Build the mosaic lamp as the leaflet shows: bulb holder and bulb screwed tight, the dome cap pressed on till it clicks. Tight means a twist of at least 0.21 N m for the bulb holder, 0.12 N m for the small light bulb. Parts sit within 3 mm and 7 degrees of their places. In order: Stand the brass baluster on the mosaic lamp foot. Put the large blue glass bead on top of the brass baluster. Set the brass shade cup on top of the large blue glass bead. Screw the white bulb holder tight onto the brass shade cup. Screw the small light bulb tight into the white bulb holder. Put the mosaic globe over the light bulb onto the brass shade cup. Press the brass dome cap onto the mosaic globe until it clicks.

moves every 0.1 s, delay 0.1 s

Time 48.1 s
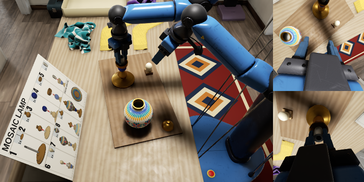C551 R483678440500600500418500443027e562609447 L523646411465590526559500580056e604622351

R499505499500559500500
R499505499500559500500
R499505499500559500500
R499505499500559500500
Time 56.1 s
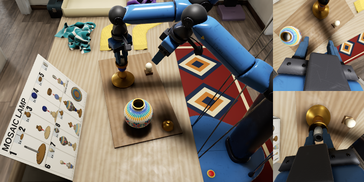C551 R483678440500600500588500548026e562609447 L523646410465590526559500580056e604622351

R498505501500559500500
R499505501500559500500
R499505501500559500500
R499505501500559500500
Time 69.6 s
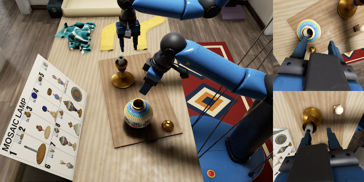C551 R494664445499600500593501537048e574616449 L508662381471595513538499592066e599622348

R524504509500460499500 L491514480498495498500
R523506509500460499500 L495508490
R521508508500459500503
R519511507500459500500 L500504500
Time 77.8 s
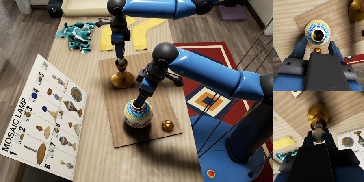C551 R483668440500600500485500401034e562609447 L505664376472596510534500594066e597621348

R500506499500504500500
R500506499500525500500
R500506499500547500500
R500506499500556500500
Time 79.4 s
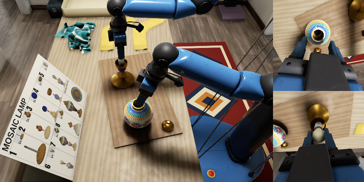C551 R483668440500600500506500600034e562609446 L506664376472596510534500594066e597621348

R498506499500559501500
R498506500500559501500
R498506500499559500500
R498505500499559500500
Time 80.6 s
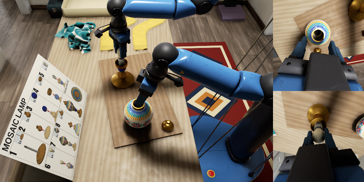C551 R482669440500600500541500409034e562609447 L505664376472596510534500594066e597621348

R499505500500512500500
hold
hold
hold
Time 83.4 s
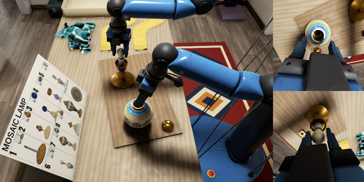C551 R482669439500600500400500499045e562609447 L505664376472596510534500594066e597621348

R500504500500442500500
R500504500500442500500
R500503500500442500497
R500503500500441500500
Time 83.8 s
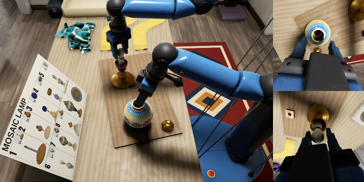C551 R482669439500600500438500421045e562609447 L505664376473596510534500594066e597621348

R500504500500445500500
R501504500500467500500
R500504500500489500497
R500504500
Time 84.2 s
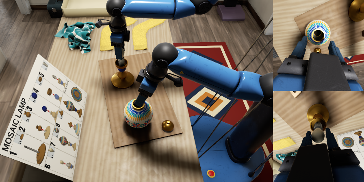C551 R482669439500600500486500401039e562609447 L505664376472596510534500594066e597621348

R500503500500504501497
R501504500500525501500
R501504500500547500497
R501505499500557500500
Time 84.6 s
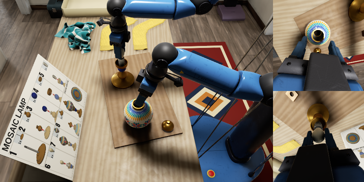C551 R482669440500600500461500408035e562609447 L505664376473596510534500594066e597621348

R500505498500559500497
R500505498499559500500
R500505498499559500497 L500504499
R499505498500559500500
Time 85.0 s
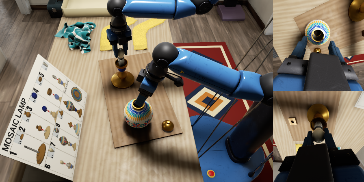C551 R483669440500600500401500484034e562609447 L505664376472596510534500594066e597621348

R499505498500559500497
R499506498500559500500
R499506498499559500500
R498506499499559501500
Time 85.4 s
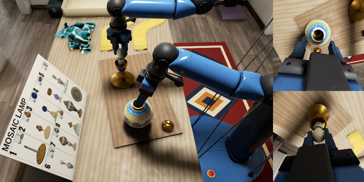C551 R483669440500600500418500558034e562609447 L506664376472596510534500594066e597621348

R498506499500559500500
R498506499500559500500
R498506499500559500500
R498506499500559500500
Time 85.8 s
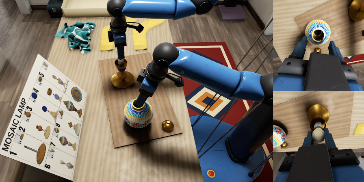C551 R483669440500600500495500600034e562609446 L506664376472596510534500594066e597621348

R498506500500559501500
R498506500500558501500
R498506500499559501500
R498506500499559501500
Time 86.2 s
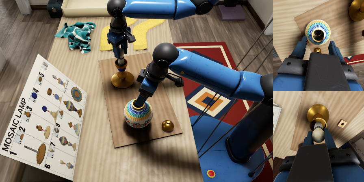C551 R483669439500600500574499567034e562609446 L506664376472596510534500594066e597621348

R498505501500559500500
R498505501500559500500
R498505501500559501500
R499505501500559501500
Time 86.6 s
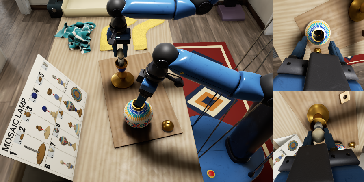C551 R482669439500600500596500472034e562609446 L505664376472596510534500594066e597621348

R499505502500559500500
R499505502500559500500
R500505501500554500511
R500505501500533500500
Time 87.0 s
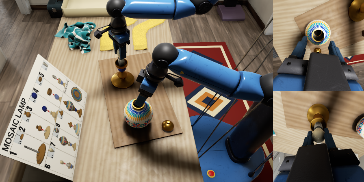C551 R482669439500600500540500409034e562609447 L505664376472596510534500594066e597621348

R500505501500512500500
hold
hold
hold
R500503499500476500500
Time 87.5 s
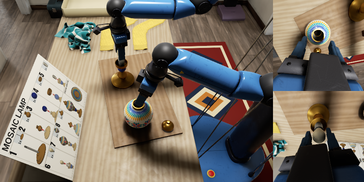C551 R482670440500600500530500405045e562609447 L505664376473596510534500594066e597621348

R500503499500453500500
R501504500500445500500
R501504500500445500500
R500504500500445500500
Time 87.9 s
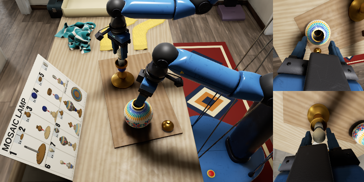C551 R482670439500600500577500436045e562609447 L505664376472596510534500594066e597621348

R500503500500445500500
R500503500500445500500
R500504500500445500500
R500504500500445500500
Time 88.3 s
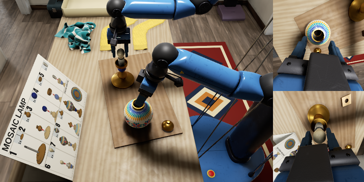C551 R482669439500600500599500515045e562609446 L505664376473596510534500594066e597621348

R500503500500445500500
R500503500500445500500
R501504500500445500500
R501504500500445500500
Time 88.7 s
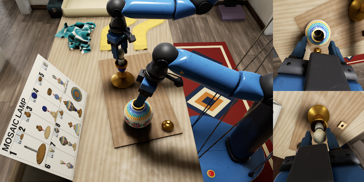C551 R482669439500600500545500589045e562609446 L505664376473596510534500594066e597621348

R500503500500445500500
R500503500500446500500
R500504500500446500500
R500504500500445500500
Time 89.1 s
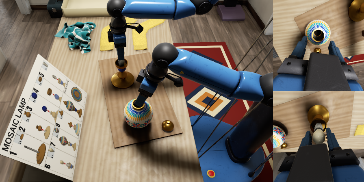C551 R482669439500600500473500596045e562609447 L505664376472596510534500594066e597621348

R500503500500445500500
R500503500500445500500
R500504500500445500500
R500504500500445500500
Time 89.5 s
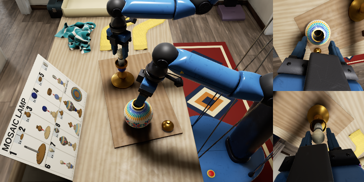C551 R482669439500600500410500544045e562609447 L505664376472596510534500594066e597621348

R500503500500445500500
R501503500500445500500
R501504500500445501497
R500504500500445501500
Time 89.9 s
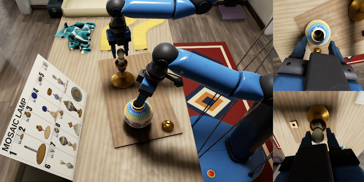C551 R482669439500600500412500452045e562609447 L505664376473596510534500594066e597621348

R500504500500449500500
R500503500500469500500
R500503500500489500497
hold
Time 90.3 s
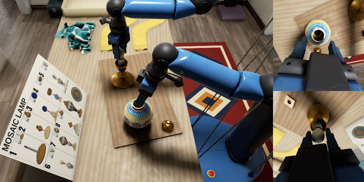C551 R482669439500600500454500411039e562609447 L505664376472596510534500594066e597621348

R500504500500504500497
R500504500500524500500
R500505500500544500497
R500505499500553500500
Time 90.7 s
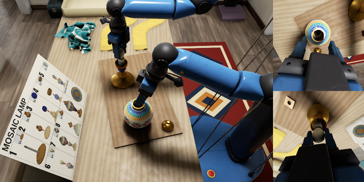C551 R482669440500600500434500425035e562609447 L505664376472596510534500594066e597621348

R500505498500555500497
R500505498500555500500
R499505498500555500497
R499506498500555500497
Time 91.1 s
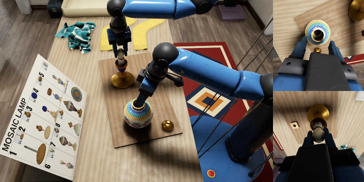C551 R483669440500600500401500487034e562609447 L505664376472596510534500594066e597621348

R499506498500555500497
R499506499500555501500
R498506499500555501500
R498506499500555500500
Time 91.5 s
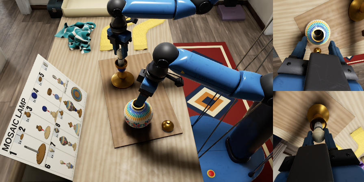C551 R483669440500600500424500565034e562609447 L506664376472596510534500594066e597621348

R498506499500555500500
R498506499500555501500
R498506499500555501500
R498506500499555500500
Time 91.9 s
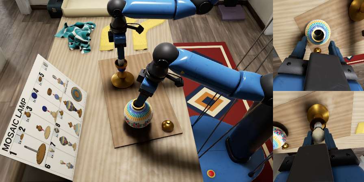C551 R483669439500600501508499600034e562609446 L506664376472596510534500594066e597621348

R497505500499555500500
R497505500500555501500
R498505500500555501500
R498505501500555501500
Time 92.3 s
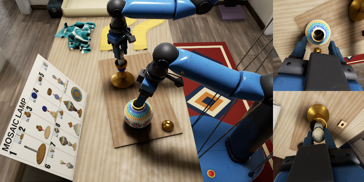C551 R483670439500600500579500561034e562609446 L505664376472596510534500594066e597621348

R498505501500555500500
R498505501500555500500
R500505502500552500500
R500505501500532501500
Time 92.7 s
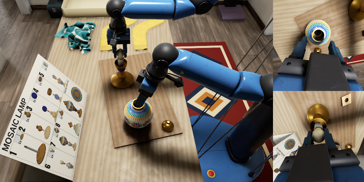C551 R482670439501600500600499493034e561609446 L505664376472596510534500594066e597621348

R501504500500511501500
hold
R500504500500501500500
hold
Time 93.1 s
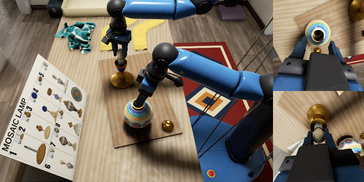C551 R482670440500600500594500465034e562609447 L505664376473596510534500594066e597621348

R500504500500500500516
hold
hold
hold
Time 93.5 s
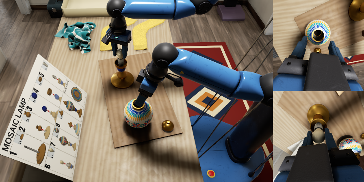C551 R482670440500600500594500465050e562609447 L505664376472596510534500594066e597621348

hold
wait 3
R501493500 L498514501
R501481500 L496524502
R504473502501497500500 L495529502
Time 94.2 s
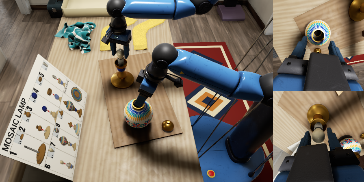C551 R482668440500600500594500465050e562609447 L505666376473596510534500594066e597621348

R509470505502492499500 L495530502
R520477510505481499500 L496525502
R530487515508469499500 L497518502500500501460
R536495518509464500500 L498510501500500501460
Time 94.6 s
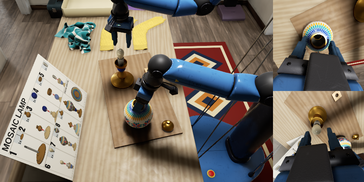C551 R487655442500600504598501480050e565611447 L503677377473596510534500594066e595621349

R537500519509463502500 L500505500500500500460
R536505519509463502500
R535508518510463502500 L501503500500500500460
R531513516509464503500 L500503500500500500490
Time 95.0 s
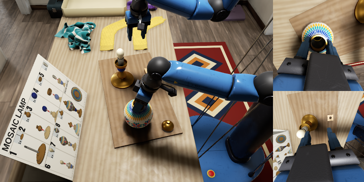C551 R504653451490598516591503542050e589620449 L502679377472596510534500594050e595621349

R527519513508464504500 L500503500500500500490
R522525511507464506500 L500503500500500500490
R518530509505464508500
R514534506504465508500
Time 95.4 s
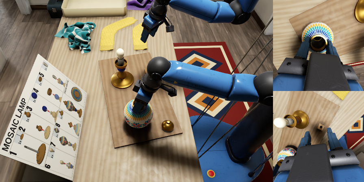C551 R514659456475595518560501580050e606623451 L502679377472596510534500594050e595621349

R511535504504468507500
R508530502503475506500
R505522501502483504500
R503513501501491502500
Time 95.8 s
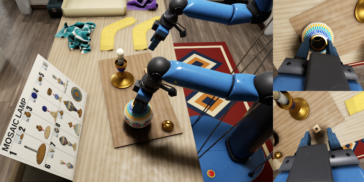C551 R519671458459591506517501599050e623622450 L502679377472596510534500594050e595621349

hold
hold
hold
L500492500
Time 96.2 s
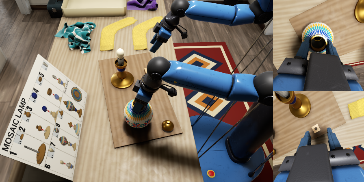C551 R520674459457590504509500600050e625622449 L502679377473596510534500594050e595621349

R500504500 L500479501
L499470504
L498464509
L495464520500503500500
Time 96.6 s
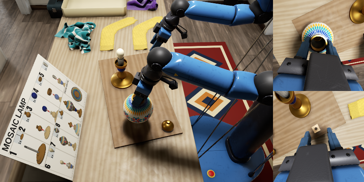C551 R520674459457590504509500600050e625622450 L502668378473596510534500594050e594621349

L491468532501505500500
L488470538501505500500
L488471540500506501500
L488472541500506501500
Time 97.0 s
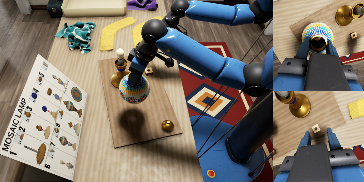C551 R520674459457590504509500600050e625622450 L497650394473596512541500591050e583616357

L489472540500505500500
L489471540500505500500
L489471539501506500500
L489469537501506500500
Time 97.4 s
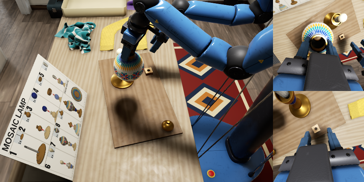C551 R520674459457590504509500600050e625622450 L492638410474596514548500588050e574611364

L489468536500505501500
L488469537500505501500
L488473537501506500500
L488487538501506500500
